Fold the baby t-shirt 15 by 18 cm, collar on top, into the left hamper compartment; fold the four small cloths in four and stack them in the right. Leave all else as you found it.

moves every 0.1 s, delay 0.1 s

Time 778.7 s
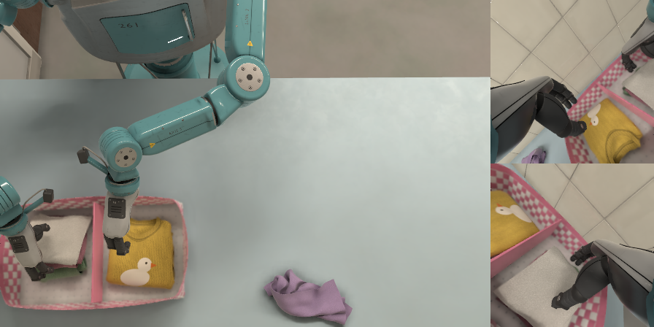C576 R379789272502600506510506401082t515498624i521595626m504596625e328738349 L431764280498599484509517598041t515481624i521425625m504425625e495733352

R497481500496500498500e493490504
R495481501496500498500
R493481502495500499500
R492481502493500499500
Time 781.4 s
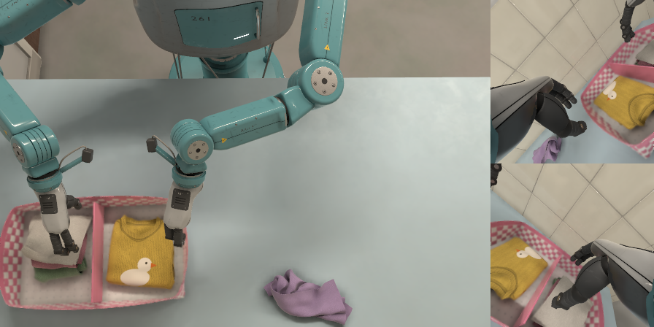C576 R408770284505599484499484401082t515498624i521595626m504596625e365731377 L467764285496599484520517597041t515481624i521425625m504425625e541733349

B506562481
B506558483
B505553484
B504547486
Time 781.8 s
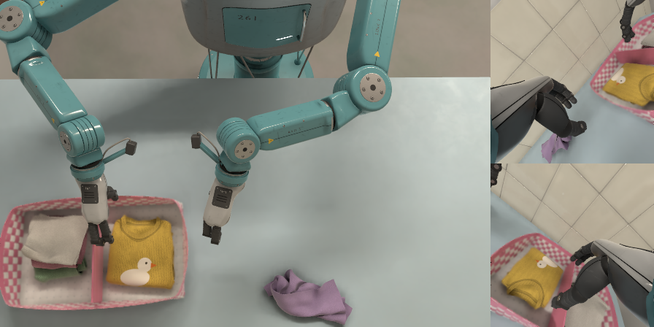C576 R424770288504598483494484402082t515498624i521595626m504596625e384731382 L483764286495599484525517595041t515481624i521425625m504425625e558733346

B504539488
B503531490
B502522493
B501512496
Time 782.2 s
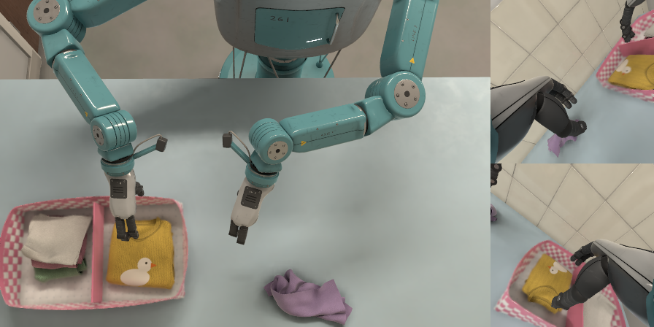C576 R437770290503599483490484402082t515498624i521595626m504596625e400731385 L496764286495599484529517594041t515481624i521425625m504425625e573733343

hold
hold
hold
hold
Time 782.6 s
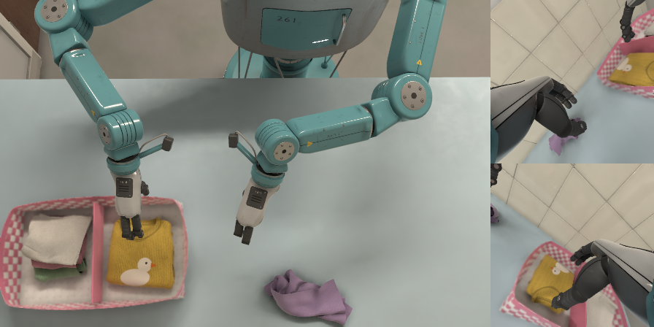C576 R439770291503599483489484402082t515498624i521595626m504596625e402731386 L497764286495599484529517594041t515481624i521425625m504425625e575733343

hold
hold
R503501498t500502500m500498500 L503501499t500499500m500501500
R507501496t500507500i500494500m500493500 L507502497t500496500i500504500m500505500e508497498
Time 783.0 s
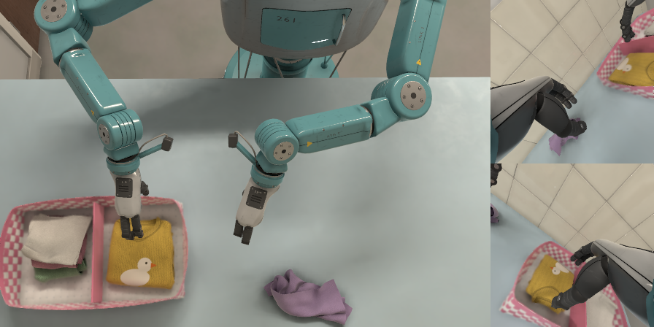C576 R439770291503599483489484402082t515498624i521595626m504596625e403732386 L497764286495599484529517594041t515481624i521425625m504425625e575733343

R512503494499499500500t500512500i500490500m500488500 L512503494499500501500e514495497
R517504491498498499500t500512500i500490500m500488500 L517504492t500496500e518503498
R522505488498498499500t500511500i500490500m500488500 L522506490498500501500t500499500i499500500m500501500e521508498
R526506485498498499500t500511500i500490500m500488500 L526508488498500501500t501490498i499506499m500503499
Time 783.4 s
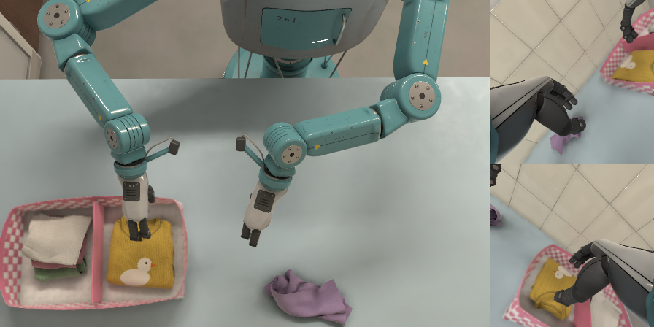C576 R445771287505598482491482402059t515510624i521585626m504583625e405734381 L503766283494598483529518594033t515477624i521429625m504430625e582734341

R530507483497497500500t500510500i500489500m500488500 L529509486498501502500t500498500i500502500m500501500
R533508482497497500500t500509500i500489500m500495500 L531509485498501502500t500493499i500505499m500503499
R534508481497497499500t500502500i500493500m500496500 L533511484498500502500t499503502i500498501m500499501
R536509480496497499500t500503500 L533511483497500502500t500496500i500503500m500502500
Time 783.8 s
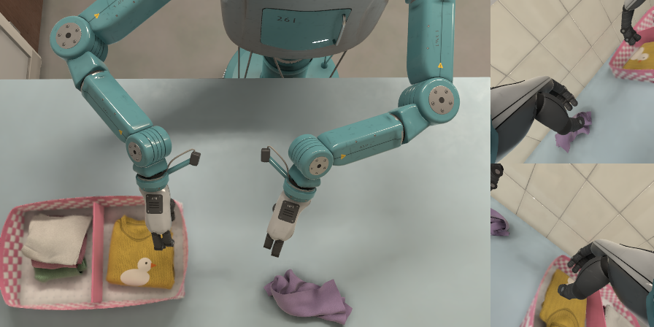C576 R456774281506598479494479402037t515520625i521573626m504571625e411737374 L514769278492598480529521593025t516473623i521432624m504432625e591737341

R537509480496497499500i500497499 L533511483497501502500t499504501i500498501m500498501
R537509480496498499500t500509498i500493498m500497499e525509478 L533511482497501502500t500503500
R535509480496498499500t500501500i500499500m500499500e525507479 L531512483497500502500
R534509480496498499500t500500501i500502500 L528512484497500502500
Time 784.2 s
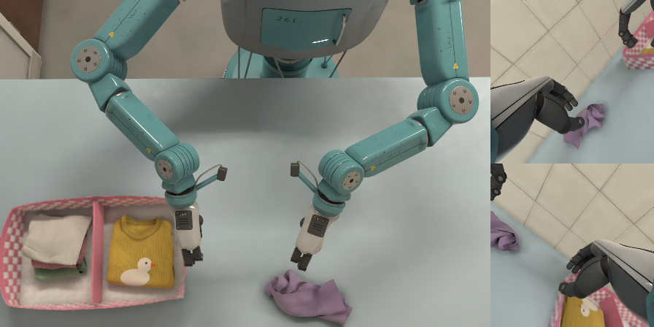C576 R474778271508596473498473404026t515526624i521566625m504569625e423743362 L530775269488596476529527592028t515475624i521432625m504431625e605742344

R532509481497498499500t500498501 L524512485498501502500
R530509483497499499500i500502500m500501500 L520511486498501502500e511502504
R528510483497499499500 L517511486497501502500
R528510483496499499500 L516512486497502501500
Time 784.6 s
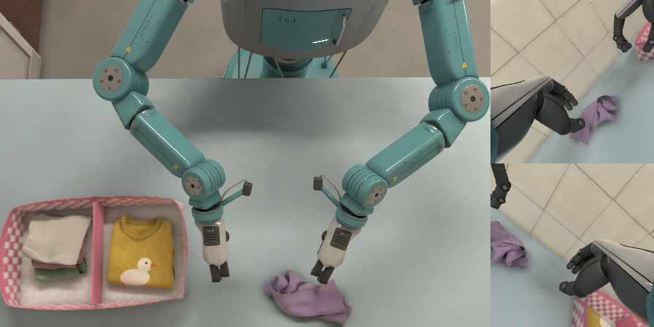C576 R485781263510595470500470405029t515525625i521569625m504569625e432745356 L538779263485595473530530591030t515476624i521431625m504430625e609744345

R528511482496500499500 L515514485497503501500
R529511481496500498500 L514515485497504502500
R529512481496500498500 L513515485497505502500
R528512483496500499500 L512515486497505502500
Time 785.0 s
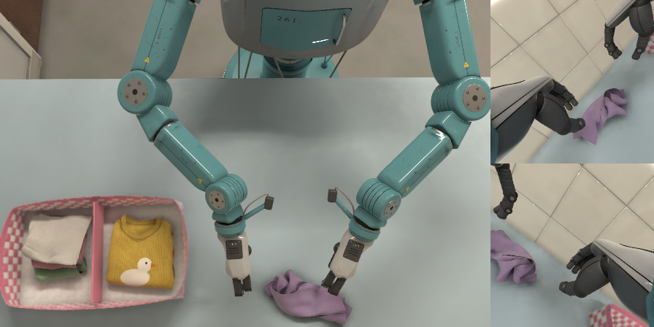C576 R499787254513593465500465406030t515525625i521569625m504570625e448750350 L545785256481593469533535587030t515476624i521431625m504430625e611746346

R525511485496500499500 L510514487497504502500
R521509487497500499500 L509512489497504501500
R515506490498499500500 L506508492498503501500
R510504493498500500500 L504505495498502501500
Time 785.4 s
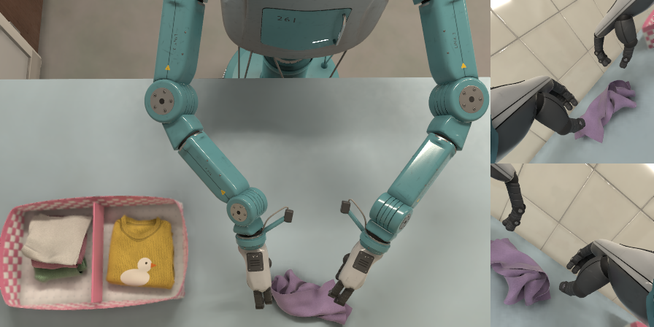C576 R509791248514591461500461408030t515525625i521569625m504570625e460751348 L549791251477592467538540584030t515476624i521431625m504430625e609746346

hold
R502501499
hold
hold
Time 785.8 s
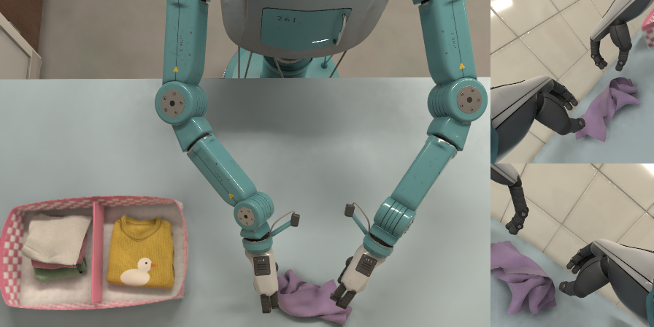C576 R511792246514591460500460409030t515525625i521569625m504570625e462752348 L550792250476591466539541583030t515476624i521431625m504430625e609746346

R498502500 L500502499
R496505499 L500504499
R494508497 L499508499
R493510497500499500500 L498511499
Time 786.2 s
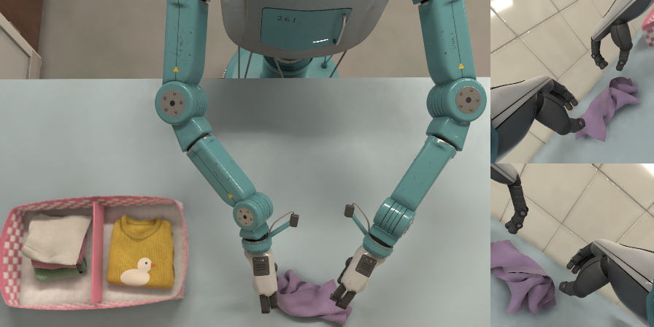C576 R511793246514591460500459409030t515525625i521569625m504570625e462752348 L550792250476591466539541583030t515476624i521431625m504430625e608747346

R494511497 L497513498
R495511498 L497513497
R498511499 L498514497
R500510499 L497514498501500500500
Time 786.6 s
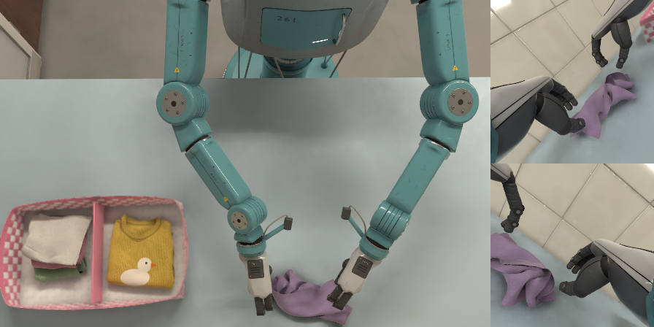C576 R508797245514591460500459409030t515525625i521569625m504570625e463753348 L549798249476591466539541583030t515476624i521431625m504430625e605748346

R502509499 L497514498
R503508499 L498512498
R502506499 L499509498
R502504499 L499505499
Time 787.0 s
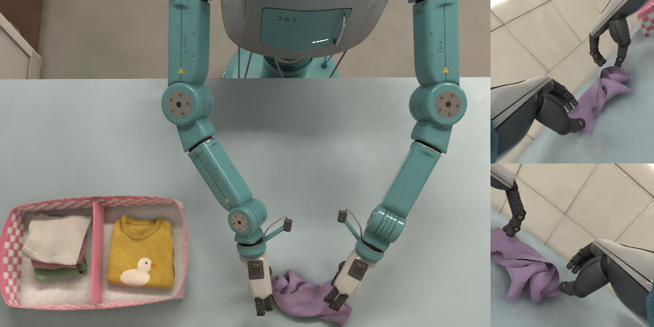C576 R508801245514591460500460409030t515525625i521569625m504570625e466754348 L548803248476591467539540583030t515476624i521431625m504430625e599750346

hold
L500501500
hold
hold
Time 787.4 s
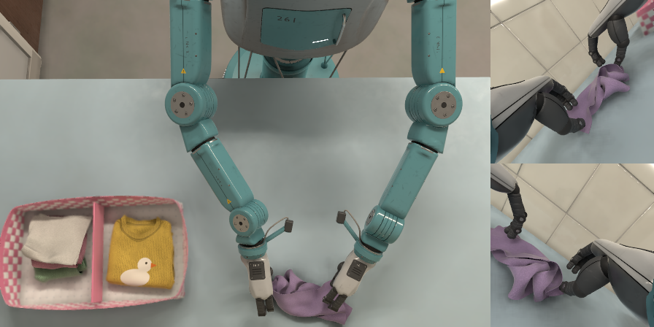C576 R509802244514591460500459409030t515525625i521569625m504570625e467754348 L548805248476591467539540583030t515476624i521431625m504430625e598751346

R500501500
R500503500 L500501499
R501505501 L500502499
R501506501 L500502500
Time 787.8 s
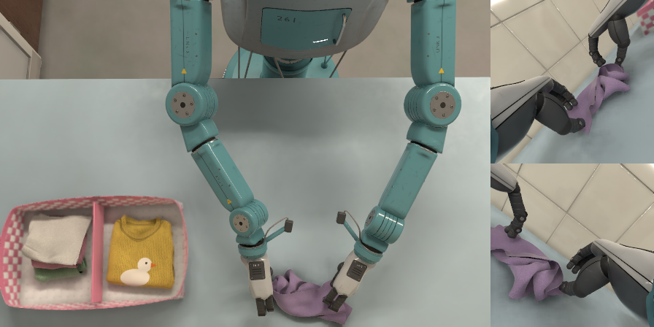C576 R509803245514591460500459409030t515525625i521569625m504570625e468755349 L548805248476591467539540583030t515476624i521431625m504430625e597751346

R501506501 L500502500499500500500
R500506501 L500502500
R500505500500501500500 L500502500
R500504500
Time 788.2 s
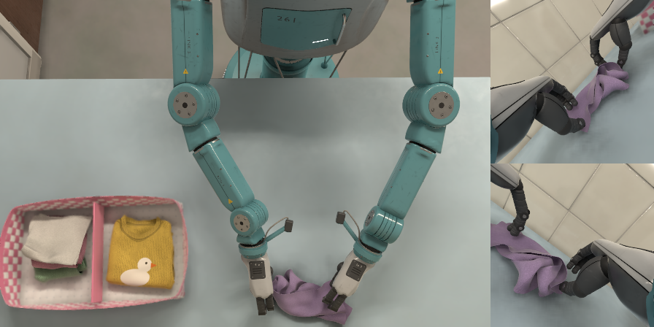C576 R509806245514590460500459409030t515525625i521569625m504570625e469756349 L548806248476591466539541583030t515476624i521431625m504430625e596751346

L500501500
hold
hold
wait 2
R500501500 L499501499
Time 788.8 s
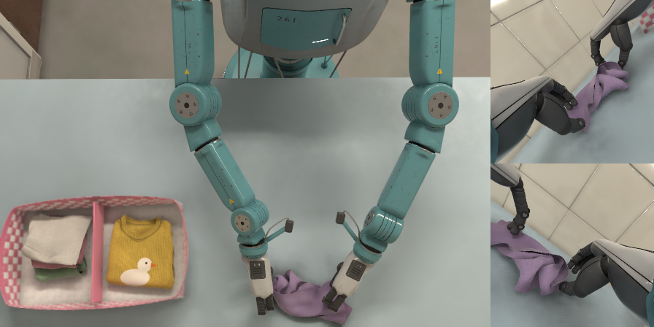C576 R509806245514591460500459409030t515525625i521569625m504570625e469756349 L548806248476591466539541583030t515476624i521431625m504430625e596751346

L499502499
R500502499
R500502499 L500502500
Rt500499500 L500502499
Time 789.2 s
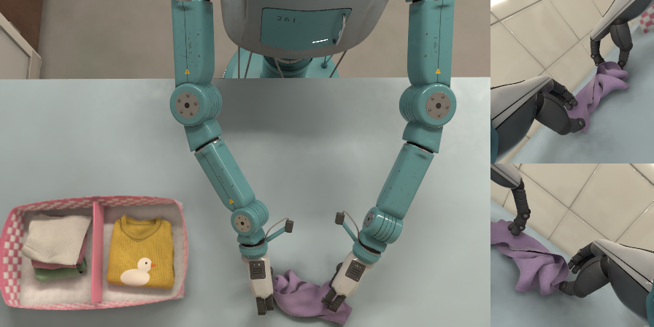C576 R509807245514590460500459409029t515525625i521569625m504570625e470756349 L547807247476591466539541583030t515476624i521431625m504430625e595752346

L500503499
R501502499
L500502500
Lt499502501
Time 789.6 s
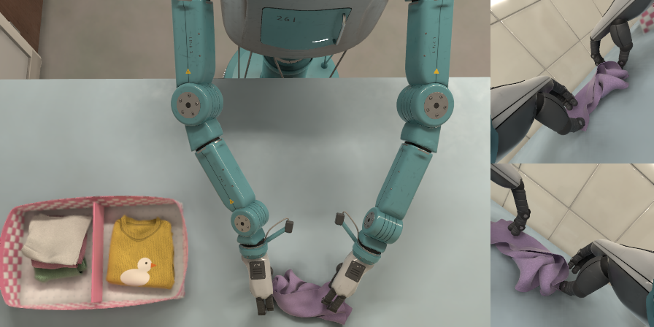C576 R509807245514591460500459409029t515526624i521569625m504570625e471756349 L547807247476591466539541583028t515474624i521431625m504430625e594752346

Rt500497500
Lt499503501
hold
R498502500t499497500 Lt499504501
R497502500 L501502501
R494502501t499496501 L502502502
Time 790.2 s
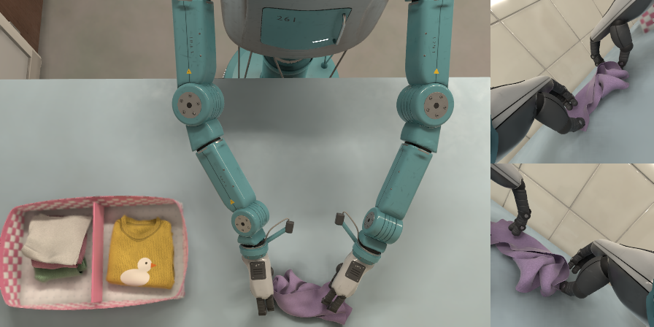C576 R509807245514590460500459409029t516526624i521569625m504570625e470756349 L547807247476591466539541583028t515474624i521431625m504430625e594752346

R492502502 L504503503
R490503503 L504503504t499505500
R490504503 L504503504
R492504504500499500500t498495501 L504504505501500499500t500506500
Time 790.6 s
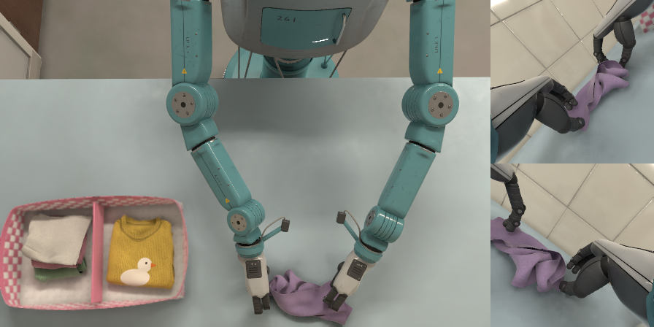C576 R506807246514590460500459409028t516526624i521569625m504570625e466757350 L548807248476591466539541583028t515474624i521431625m504430625e598752347

R493504507 L504504507t500506501
R495505511500499501500t497494501 L504504511
R496506514501498501500t497493501 L504506514
R496507517501497501500t497492501 L504507516501500500500t500507501
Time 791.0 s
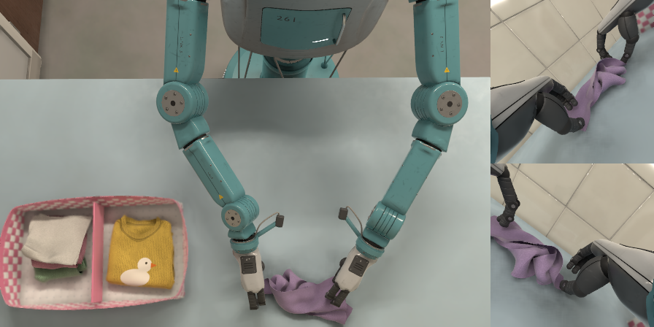C576 R504807249514590460501459409027t516528624i521569625m504570625e459760352 L550807252477591466539540583028t515473624i521431625m504430625e605754348

R495508519501497501500t498491501 L504507518502500499500t500508501
R496509520502497501500t498489501 L505508519t500510502
R497510521502497501500t498488502 L505509519t500511502
R497510520502497501500t498486502 L504509518502500499500t499512502
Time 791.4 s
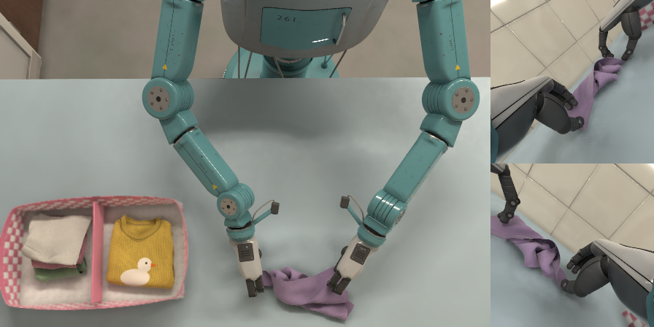C576 R503808257516591461506460408024t515530623i521569625m504570625e450762356 L551807259477592467539539583025t515471624i521431625m504430625e613759353

R497511518502498501500t498484502 L503510516t499514502
R497511514502498501500t498482503 L503510513t499515502
R498510511t497480503 L503510510t500517502
R498510507t497479503 L503509507t500518502
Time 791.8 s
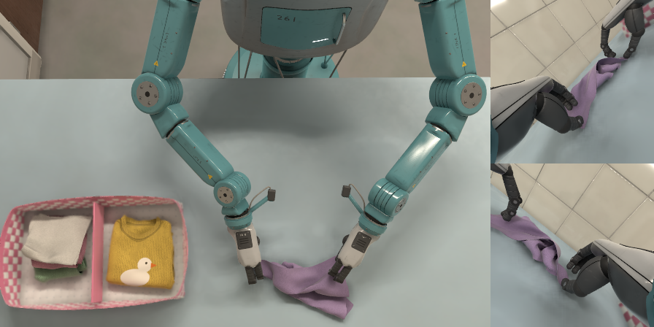C576 R503808263516591463509461408023t516531623i521569625m504570625e446763358 L552808264478592468540539583024t515470623i521431625m504430625e616761356

R498511504t497478502 Lt500519502
Rt497477502 Lt500519502
Rt497476502 Lt500519502
Rt497475502 Lt500520502
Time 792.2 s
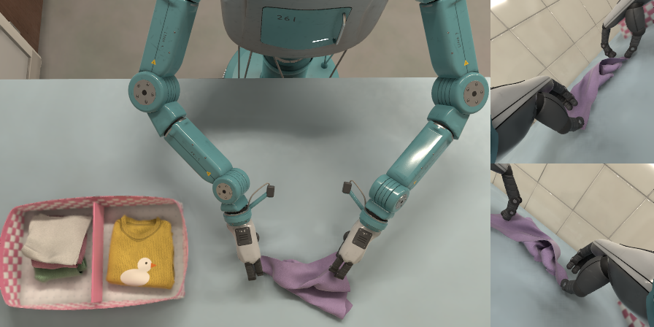C576 R503808265517591463509461408025t516529623i521569625m504570625e445764359 L553807266478592468540539583027t515473624i521431625m504430625e618761357

R499510502t497474502
R498509502t497473502 L502509501t500520502
R498509502t497474501 L502508502t500520501
R498509502t497475501 Lt500520501
R498509502t496476500 L502509501
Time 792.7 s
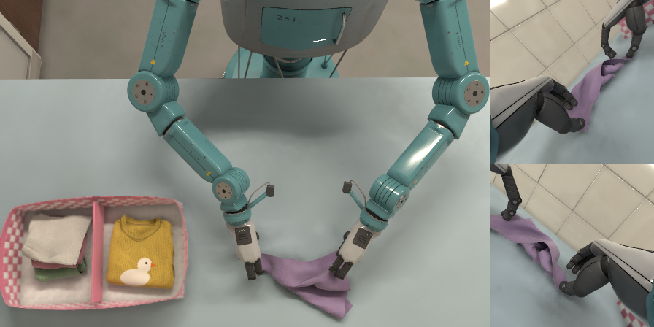C576 R503807265517591463509461408030t516525624i521569625m504570625e444763359 L553807266478592468540538583030t515476625i521431625m504430625e618761357

R498509502 L502508501
R498509502 L502508501t500515501
R498508502t497482500 L502507501t500501500i500502500m500501500
Rt497484500 Lt500492499i500505499m500503499
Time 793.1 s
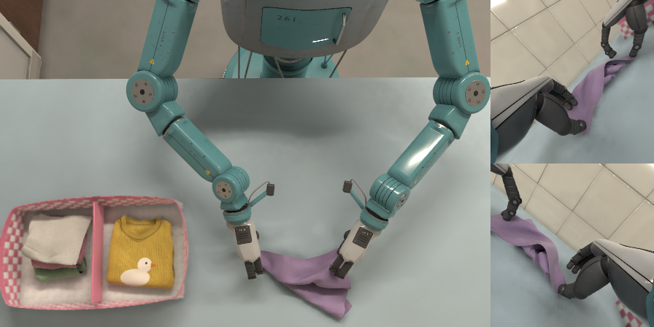C576 R503806266516592463509462408036t515518625i521569625m504570625e443763359 L553806266478592468540538584034t515480625i521431625m504430625e619761357

Rt497487500 Lt500487497i500507498m500504498
Rt497488500 Lt500489498i500506499m500504499
Rt498490500 Lt500496499i500502500
Rt498491500 Lt500501501
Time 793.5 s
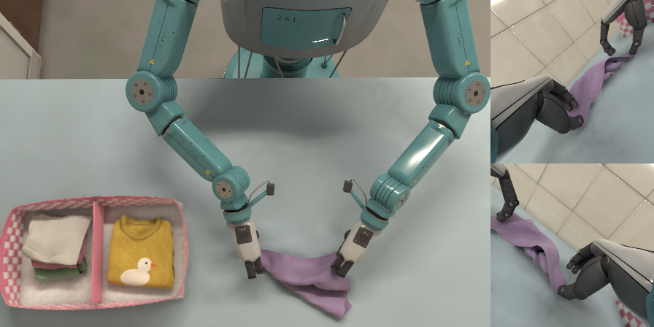C576 R503806266516592464509462408037t514517625i521569625m504570625e443763359 L553808267478593469540537584017t516468622i521438624m504434624e619762357

Rt498493501 Lt499509502i500492501m500496501
Rt498494501 Lt499509502i500493501
Rt498495501 Lt499510502m500496501
R498509500t498496500 Lt500509501
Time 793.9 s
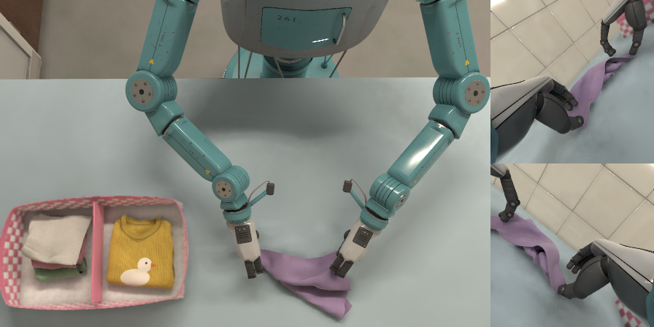C576 R502806266516592464509462408035t515519625i521569625m504570625e443763360 L553807267478592469540538584025t515471624i521431625m504431625e619761357

Rt498496500 L501503500501500500500t500509501
Rt498497500 Lt500509501
R498507499t498498500
R498506499t498498500 Lt500508501
R498505499t498499500
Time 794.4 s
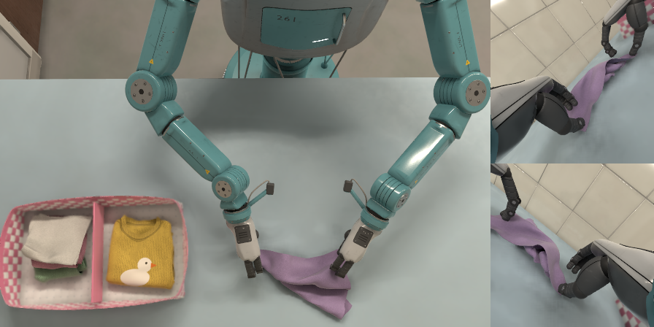C576 R502807266516592464509462408033t515522625i521569625m504570625e443763360 L553807267478592469540538584029t515475624i521431625m504431625e619761357

R499504499
Rt498499500 Lt499507502
R499503499500499500500t498499500
Rt499500500 Lt499507502
Lt499508501
Rt499500500
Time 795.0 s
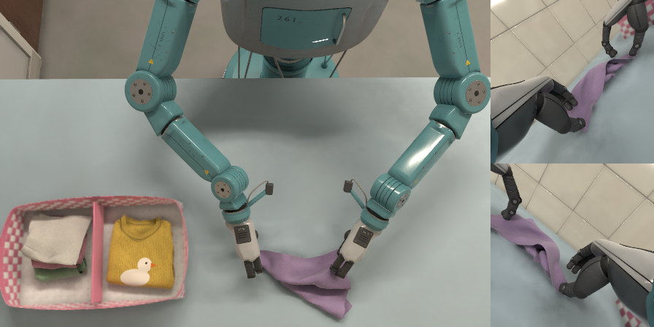C576 R502807266516592464510463408032t514523624i521569625m504570625e443763360 L553807267478592469540538584029t515475625i521431625m504431625e619761357

hold
R500503499501500501500 L501506500502500499500
R500503499504500502500 L501506500505500497500
R500503499506499503500t500499500 L501506501507500496500
R500503499507498503500 L500505501508500495500t499508500
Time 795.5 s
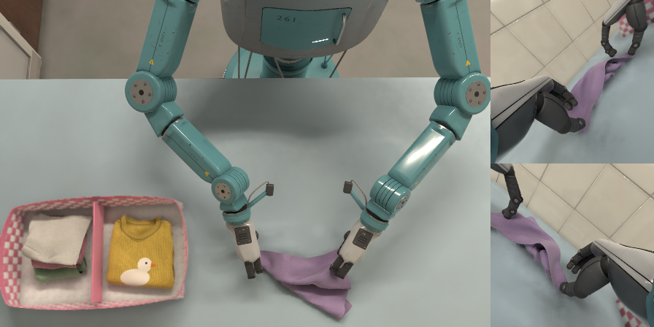C576 R502807266514594469512467406030t514525624i521569625m504570625e443761358 L553807267481595474541532586030t515476625i521431625m504431625e618759355

R500502499507498503500 L500505501508500495500
R500502500507498503500t500498501 L500505502507500496500
R500502502506497502500 L501505504506501496500t500505500
R500502504505497501500 L501504505505501496500t500503500
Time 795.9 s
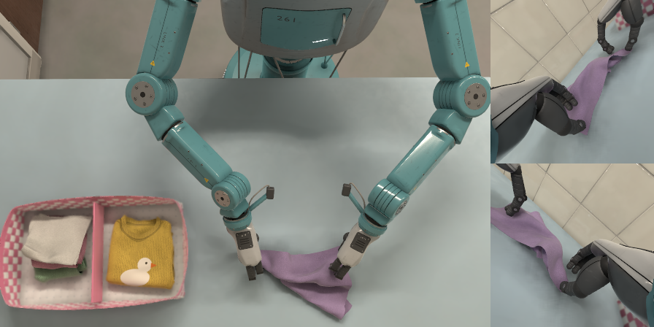C576 R502808267512597479516477404029t515526624i521569625m504570625e445757355 L553808268487598484543521588033t514479624i521431625m504431625e616755352

R500502506504497502500 L500504507505500497500
R500502508504497502500t500497500 L500503509505500497500t501502501
R500503509503497501500t500496500 L501503510504501497500t501501501
R500503510502497501500 L501502511t501500501
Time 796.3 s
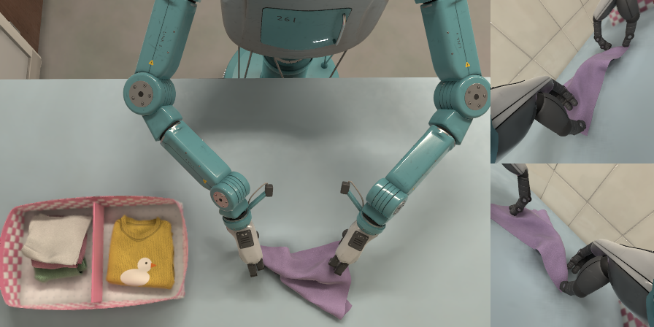C576 R502808270510598485521483404029t515526624i521569625m504570625e443756355 L554808271491599490544513589033t515479625i521431625m504431625e616754352

R500502511501497501500t500496501 L500503511502501499500
R500503511501496501500 L500503511t501500500
R500503511501496501500 L500503512t501500500
R500503513501496501500 L501503513501501499500
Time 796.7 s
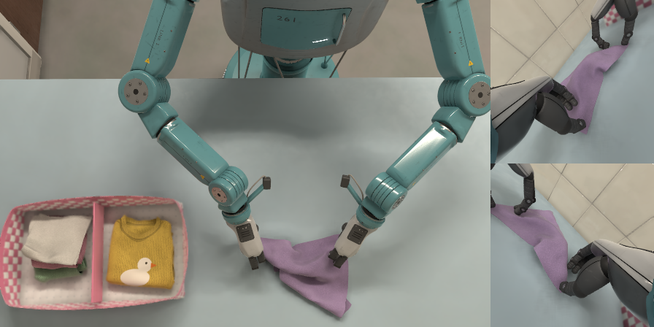C576 R502808274510599487525484404029t515525624i521569625m504570625e441756356 L554808276492599492545511588031t515477625i521431625m504431625e618754353

R501504514501496501500t500496501 L500503514t500501500
R500504515500495501500 L500503515t500501500
R500504516500495501500 L500503515501500500500t500501500
R500504516501495501500t500495500 L500502516502501500500
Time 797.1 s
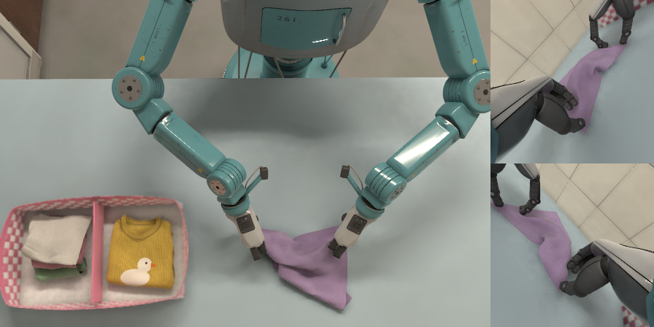C576 R502808281509599488532485407029t515526625i521569625m504570625e436756359 L554808282493599492546510588029t515475624i521431625m504431625e622756355

R500504516501495500500t500494500 L501503516
R500504517501495500500 L500503516
R501503518500495501500 L500503517501501499500
R501504518500496501500i500501500 L500502517
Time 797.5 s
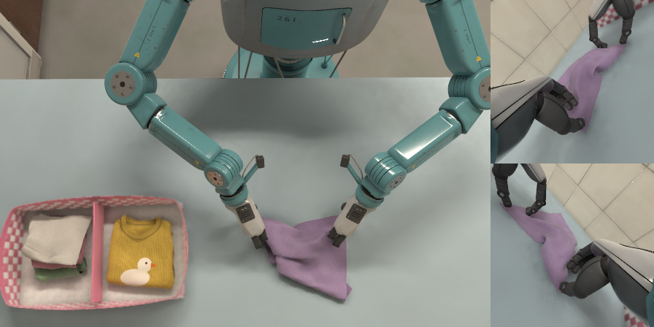C576 R503808287509599489539487409030t515524624i521569625m504570625e433756360 L554808288493600494547509588029t515475624i521431625m504431625e625756357

R501504517501496500500t500502500i500498500m500499500 L500502516
R500504517501495500500t501507499i500495499m500497499 L500503516501500500500
R500503517501495501500t501511498i500493499m500496499 L500503516
R501503516500495501500t501506499 L500502516501501500500
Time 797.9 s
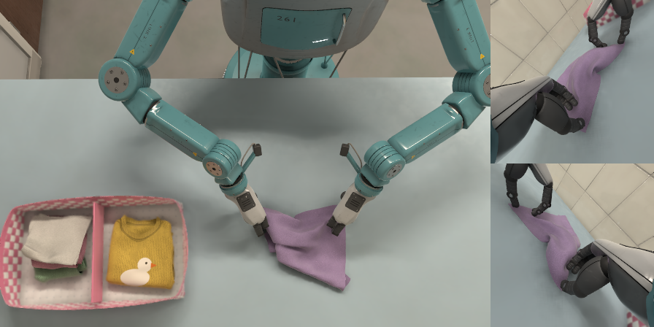C576 R503809295509599491546488412019t515532623i521565624m504567624e429756364 L554808296493600495548508587029t515475624i521431625m504431625e629758361

R501502515500496500500t500501500i500498500 L501502515t501503501
R501501515500496500500t500497501i500501500 L500502515
R501501514501496500500t500495502m500500501 L500503514
R501502513501496500500i500501501 L501503513
